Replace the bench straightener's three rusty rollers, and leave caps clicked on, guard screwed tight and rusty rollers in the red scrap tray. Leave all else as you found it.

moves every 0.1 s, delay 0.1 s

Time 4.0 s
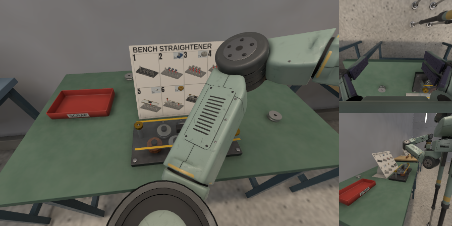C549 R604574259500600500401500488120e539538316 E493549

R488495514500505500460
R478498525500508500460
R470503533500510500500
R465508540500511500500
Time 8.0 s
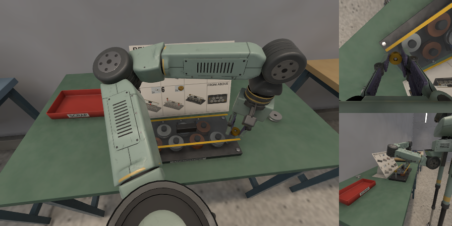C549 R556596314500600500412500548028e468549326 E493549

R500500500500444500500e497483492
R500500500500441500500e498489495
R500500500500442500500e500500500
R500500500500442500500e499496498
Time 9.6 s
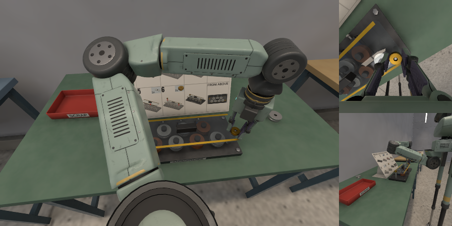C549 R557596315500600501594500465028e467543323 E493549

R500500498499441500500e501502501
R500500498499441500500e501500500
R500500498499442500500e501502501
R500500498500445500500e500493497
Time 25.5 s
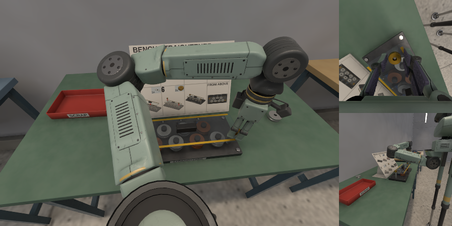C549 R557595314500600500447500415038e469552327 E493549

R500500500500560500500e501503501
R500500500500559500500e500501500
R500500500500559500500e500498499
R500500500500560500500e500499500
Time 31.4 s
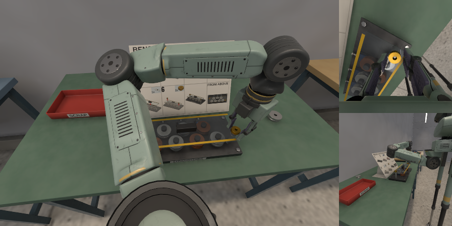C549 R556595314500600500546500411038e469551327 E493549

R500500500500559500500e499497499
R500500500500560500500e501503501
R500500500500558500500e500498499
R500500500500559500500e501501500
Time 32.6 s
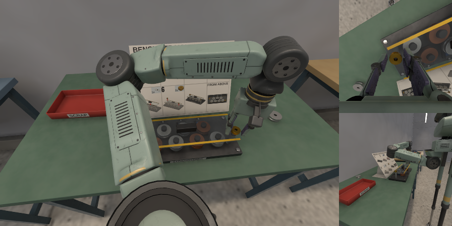C549 R557595314500600500410500544038e469552327 E493549

R500500500500559500500e502502501
R500500500500556500480
R500500500500536500500
R500500500500510500500
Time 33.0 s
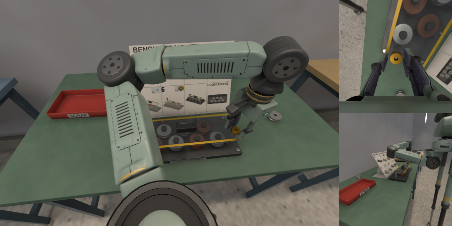C549 R556595314500600500469500595037e469553328 E493549

R500500499500478500500
R500500499500455500500
R500500499500443500500
R500500499500440500500
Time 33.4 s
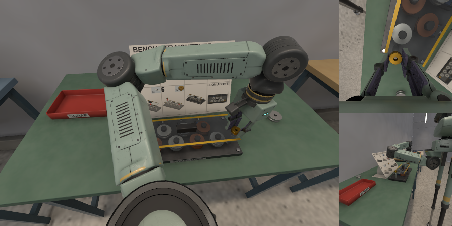C549 R556595314500600500453500588028e469552327 E493549

R500500499500441500500
R500500499500440500500e498485493
R500500499500440500500e500496498
R500500499500441500500e500499500
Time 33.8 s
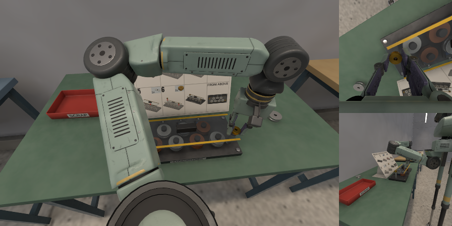C549 R556595314500600500403500524028e467542323 E493549

R500500499500441500500e500502501
R500500499500441500500e500500500
R500500499499441500500e500501500
R500500499500441500500e499502501
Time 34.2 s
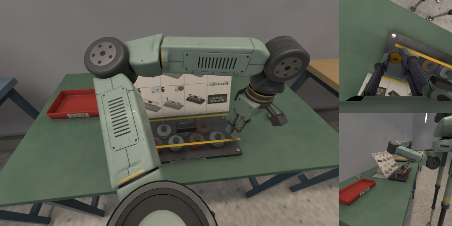C549 R557595314500600500423500436028e467542323 E493549

R499500498500441500500e499500500
R499500498500440500500e499502501
R499499498500440500500e499498499
R499499498500441500500e499501500
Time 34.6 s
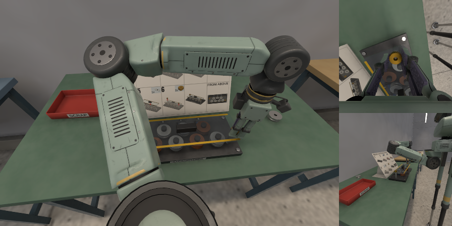C549 R557595314500600500486500401028e467543323 E493549

R500499498500441500500e500502501
R500499498500441500500e500500500
R500499498500440500500e500501501
R500499498500441500500e499499500
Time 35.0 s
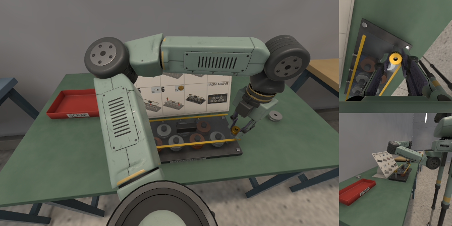C549 R557595314500600500564500423028e467543323 E493549

R500499498500441500500e500500500
R500499498500441500500e500495498
R500499498500441500500e500497499
R500499498500441500500e500499500
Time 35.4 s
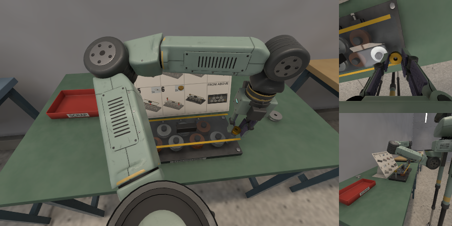C549 R556595314500600500600500495028e467542323 E493549

R500500498500441500500e500498499
R500500498500445500500
R500498498500464500500
R500497499
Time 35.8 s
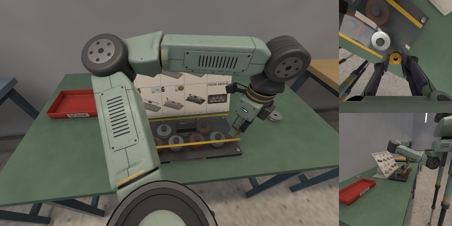C549 R556595314499600501566500575028e467537320 E493549

hold
hold
hold
R500490499
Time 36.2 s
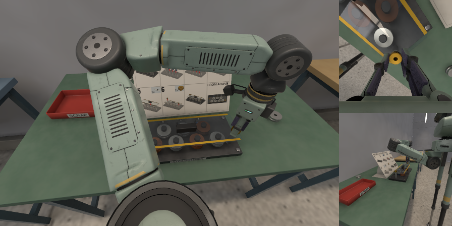C549 R556594314500600501562500578028e467537320 E493549

R502482499499502500500e502498500
R508482500499512500500e509502505
R516490502500523500500e518508511
R524501503500532500500
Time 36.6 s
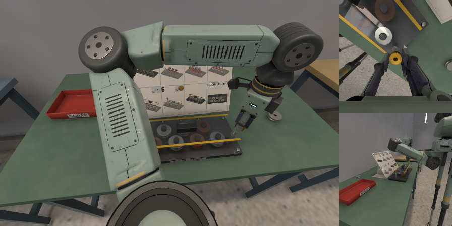C549 R558589314500600500570500571028e468537321 E493549

R528509503500537500500
R528515503501539500500
R528517503501539499500
R527520503500539499500
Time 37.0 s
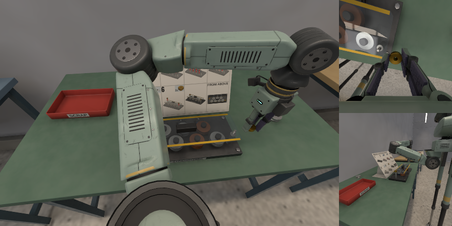C549 R569593315499600500596501527028e480543327 E493549

R526521503500539499500e526526512
R523525502500540500500
R519527502500539500500
R514530501500539500500
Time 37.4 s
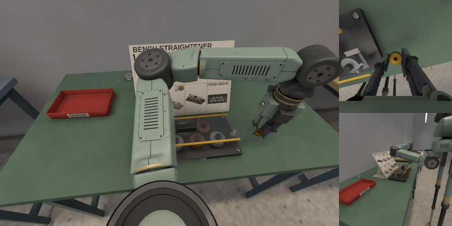C549 R579602316499600500596501472028e491553332 E493549

R510530501500538499500
R505527500500534499500
R502521500500526499500
R501515500500515500500
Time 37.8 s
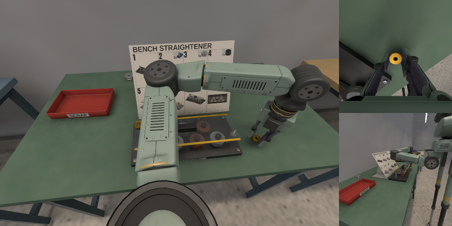C549 R583613317500600500571500429028e495562334 E493549

R500508500501506500511
R500504500500501500500
hold
hold
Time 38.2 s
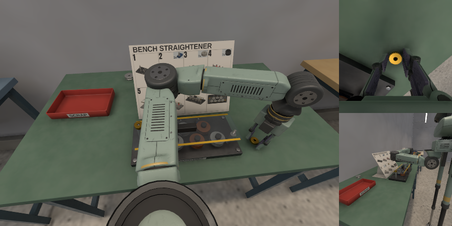C549 R583617317500600500564500424039e495564335 E493549

hold
hold
R500489500
R499477500500502500500
R494462500500509500500
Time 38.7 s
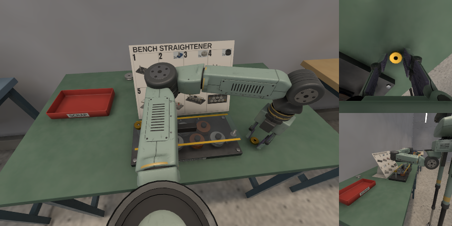C549 R583614317500600500565500424039e495564334 E493549

R488453500500516500500e489471494
R474455501500521500500e476471492
R460462501500524500500e461472488
R449474502500525500500e449482486
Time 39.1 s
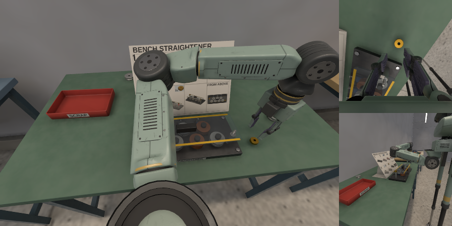C549 R573595317501600500541500409039e485552331 E493549

R444483502500524500500e445494485
R441490502500524501500e441496481
R440494502499525501500e441500477
R439494501499525501500e440498470
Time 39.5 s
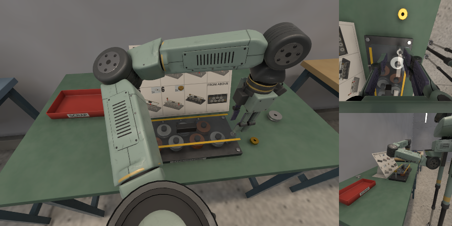C549 R553590318501600501512501401039e468550326 E493549

R440495501499524501500e443498465
R439494502500524501500e443492456
R439494502500525501500e446495453
R439494502500525501500e449496448
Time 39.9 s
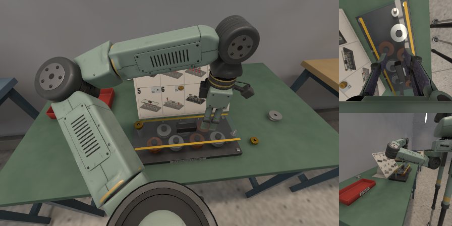C549 R529587319501600500478501403039e444548312 E493549

R440495502499524501500e455498446
R440495501499524501500e461501445
R440494501500525501500e466500443
R440495502500525501500e472496440
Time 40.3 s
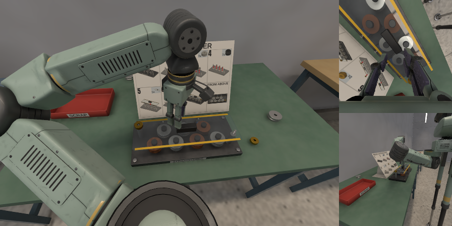C549 R504585319501600500446501416039e425548290 E493549

R440497502500524501500e478493438
R443502501500523501500e484494441
R448508501500522501500e488500451
R462514501500518501500e492503465
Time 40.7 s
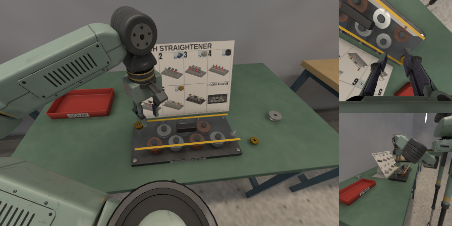C549 R481585320500600500421500439039e415547266 E493549

R479516501500512500500e497500479
R492512501500506501500e500496490
R497505501500502501500
hold
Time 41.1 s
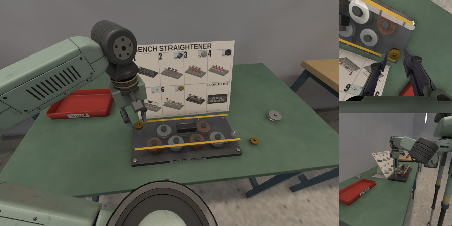C549 R473590320500600500412500452039e413547255 E493549

R501500500
hold
hold
R501505500500501500500
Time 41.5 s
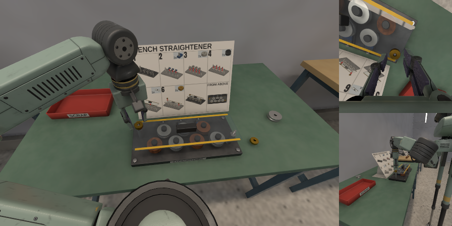C549 R473590320500600500412500452039e413547255 E493549

R501510501500503500500
R501514501
R500514500
R500511500
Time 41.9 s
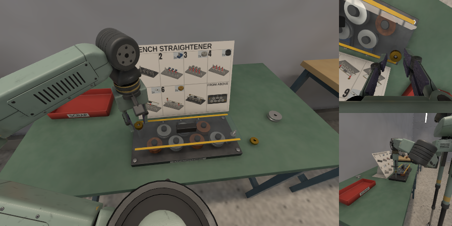C549 R473595320500600500411500454039e412550256 E493549

R500507500
R500503500
hold
hold
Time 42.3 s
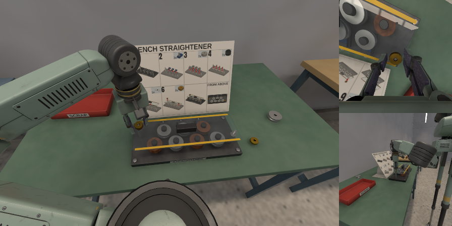C549 R473596320500600500411500454039e412551256 E493549

R500500500500500500479
hold
hold
hold
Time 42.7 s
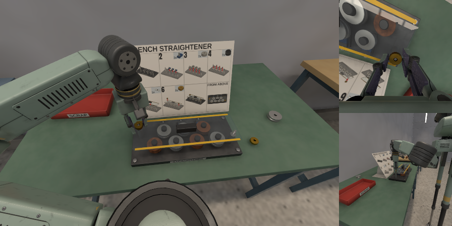C549 R473596320500600500411500454030e412551256 E493549

hold
hold
hold
hold
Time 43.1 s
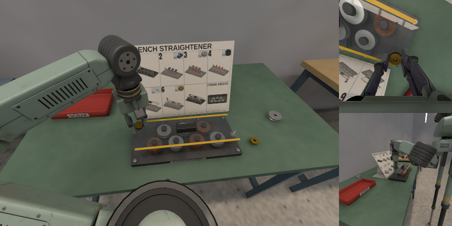C549 R473596320500600500411500454029e412551256 E493549

R500500500500488500500
R500500500500466500500
R500500500500449500500
R500500500500442500500e506482491
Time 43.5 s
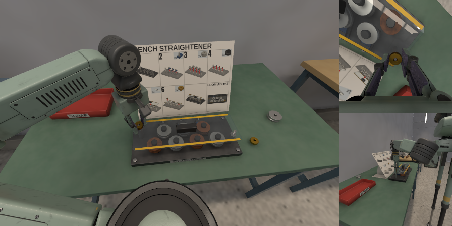C549 R473596321500600500429500430029e412548255 E493549

R500500499500441500500e503491495
R499500499500441500500e501498498
R499500499500441500500e499502500
R499500498500441500500e500501499
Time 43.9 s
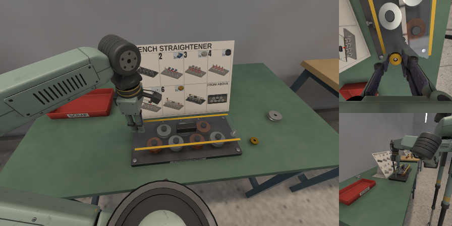C549 R473596321500600500503500400029e414542253 E493549

R499500498500441500500e500500498
R499500498500441500500e499502499
R499500497500440500500e500501499
R500500497500440500500e501498498
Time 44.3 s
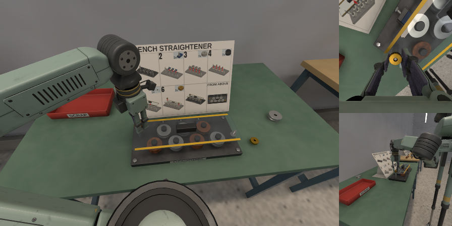C549 R473596321501600501582500443029e414543252 E493549

R500500497499441500500e501498499
R500500497499441500500e500501501
R501500496499442500500e500499500
R501500496499441500500e500500501
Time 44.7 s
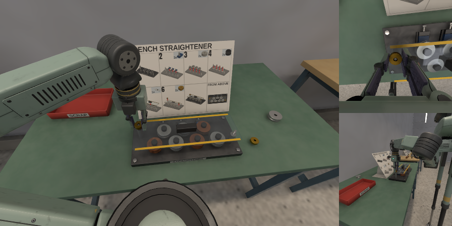C549 R473596321500600501599500512029e414542252 E493549

R501500496499441499500e500502501
R502500497499441499500e500501501
R502500497499441499500e500500501
R502500497499441499500e499502501
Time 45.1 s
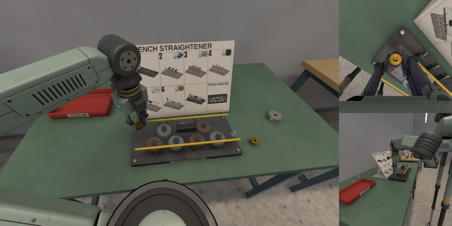C549 R473596321499600501558500581029e414542252 E493549

R502500497499441499500e500501500
R503500498500442499500e504491496
R503500498500453499500e503491496
R503500498500476499500
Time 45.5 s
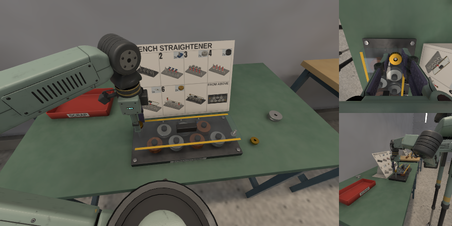C549 R473596321499600500480500598029e415541252 E493549

hold
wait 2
R500500500500500500500
hold
hold
